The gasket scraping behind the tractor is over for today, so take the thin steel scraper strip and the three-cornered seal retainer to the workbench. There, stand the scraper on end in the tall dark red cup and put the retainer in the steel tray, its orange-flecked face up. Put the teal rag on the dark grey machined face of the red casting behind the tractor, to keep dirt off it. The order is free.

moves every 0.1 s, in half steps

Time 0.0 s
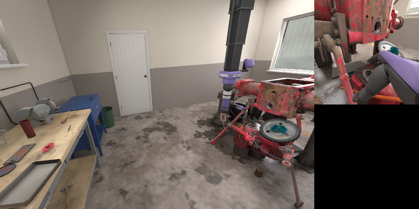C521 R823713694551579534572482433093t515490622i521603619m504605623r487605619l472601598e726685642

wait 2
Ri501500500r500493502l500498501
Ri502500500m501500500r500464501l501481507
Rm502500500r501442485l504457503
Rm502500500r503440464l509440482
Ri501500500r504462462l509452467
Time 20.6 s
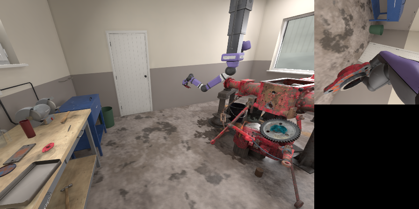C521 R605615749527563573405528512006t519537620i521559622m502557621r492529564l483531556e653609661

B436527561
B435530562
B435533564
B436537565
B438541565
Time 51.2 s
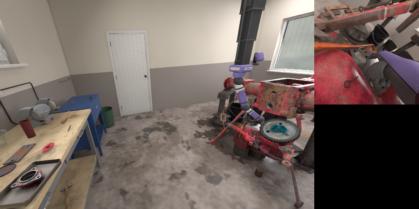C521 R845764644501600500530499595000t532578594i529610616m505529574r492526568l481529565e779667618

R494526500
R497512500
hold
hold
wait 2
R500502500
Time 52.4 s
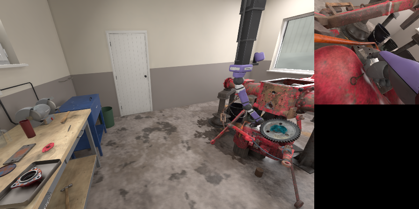C521 R845769644501600501530499596000t532578594i530613615m505529574r492526568l481529565e784665616

R503502513498504501500
R506504516498506501500
R507504518497508500500i499498501
R508504522497508500500
R508504528498510501500
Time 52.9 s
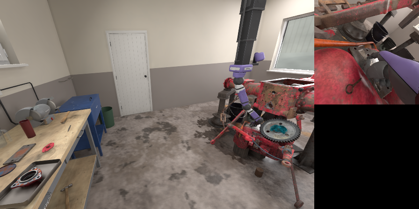C521 R846769648501600501534499594000t532578594i529611615m505529574r492526568l481529565e783666619

R510504531498512501500i499498501
R512504532496512501500
R513504534497514500500
R514504535497514500500
R511504535498514501500
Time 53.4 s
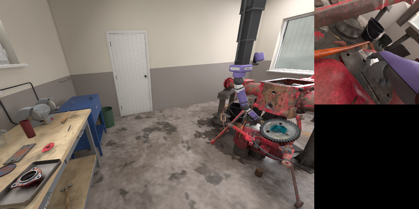C521 R850769656501600501545499589000t532578594i529610616m505529574r492526568l481529565e781667623

R511504535498512501500i500499500
R510504531497512500500i500499500
R511504528497510500500i500498500
R507504523497508503500
R506504519497508503500
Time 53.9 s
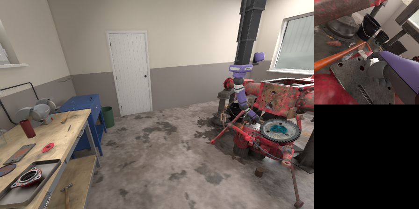C521 R853769663500600501553499585000t532578594i529609616m505529574r492526568l481529565e780668627

R506504516497506500500
R503504513497504500500i499500500
R501504507
R498504504498502501500
Ri500501500
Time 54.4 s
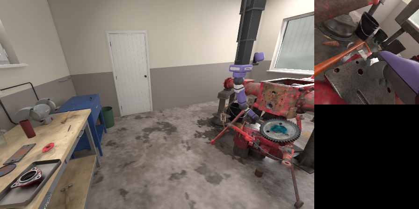C521 R854769666501600501556499583000t532578594i528609616m505529574r492526568l481529565e779668628

hold
R498498501500500500500
R496490501i500499501
R493480498498500501500
R492464491497504497500i501500500
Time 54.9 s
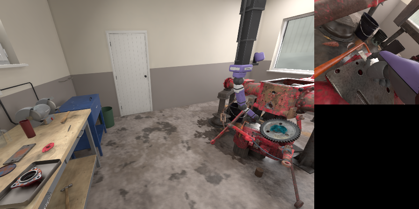C521 R853767666501600501556499583000t532578594i528609616m505529574r492526568l481529565e776669628

R490456479499508490500
R489460462502514480500i500501499
R493462448502520475500i500501500
R493458446501522470500
R492452447500522469500
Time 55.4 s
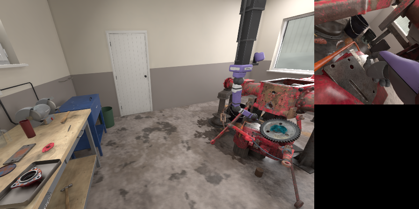C521 R852755655519598501566487574000t532578594i529610616m506529574r492526568l481529565e754673627

R486446446497522469500
R483440443497522469500
R483434443497522469500
R485430442495522470500
R489428441494524471500
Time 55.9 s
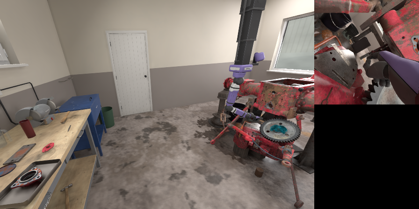C521 R849738640545589492573468561000t532578594i529610616m505529574r492526568l481529565e732672632

R494432437494524471500
R501438431494524471500
R511446423492526472500
R523460415492526475500
R534474411495526478500
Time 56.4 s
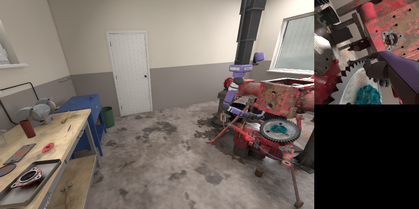C521 R851723620562575476575452545000t532578594i529610616m505529574r492526568l481529565e725670637

R545488404494524481500
R546500409494522484500
R541502415495520488500
R533502430497516490500
R521502448496512493500
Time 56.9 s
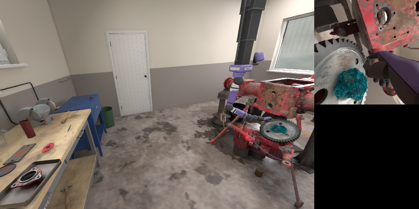C521 R863721597566565461575443533000t532578594i529610616m505529574r492526568l481529565e737673633

R513502468497508497500
R504500486499504498500
hold
hold
hold
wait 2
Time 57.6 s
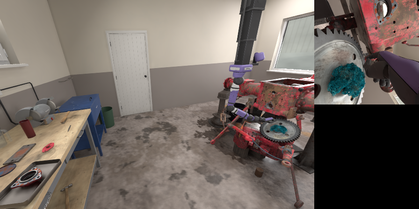C521 R865721593565563458575442531000t532578594i529610616m505529574r492526568l481529565e739673632

R500500500t500490510i499499501m500502508
Rt496465525i497496502m500513528r500501502l501500500
Rt490435528i495494503m500545546r500503506l501501502
Rt486431518m500566539
Rt486444503i498497501m501560519r499504507l501503505
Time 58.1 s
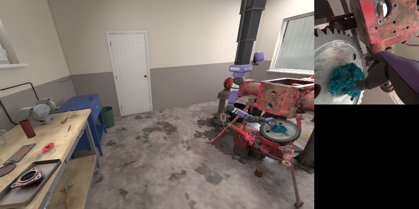C521 R865721593565563458575442531067t521511625i524605619m505581623r492528574l481529567e739673632

Rm501536503
Rm501515499
Rt499496499l501501501
R503504500t500506500i500496501m500496499l501501501
R512516498i500496502m500496500
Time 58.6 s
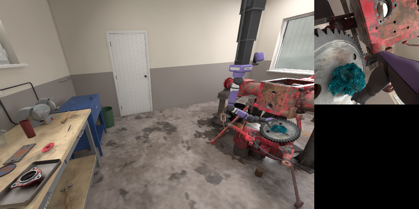C521 R865722593565563458575442531093t515494622i524602619m506602623r491531578l481532570e740673632

R521526497t500506500m500495500
R530536495t500504500m500495500
R531540497i500497501
R527536498i500496501m500497500
R520528499i500496501
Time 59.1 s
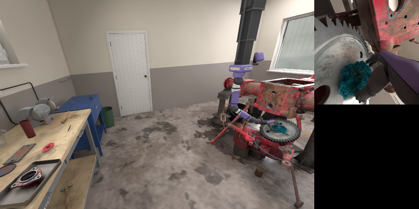C521 R873731592566563458575442531082t516500622i524597621m506596623r491531578l481532570e749674627

R514522498t500505500i500499500m500497500l501500500
R510514499t499500500i500502499m500499500
R506508500t500501500i500498501m500499500
Rt500498500i500498501m500501500l501501501
R500500500
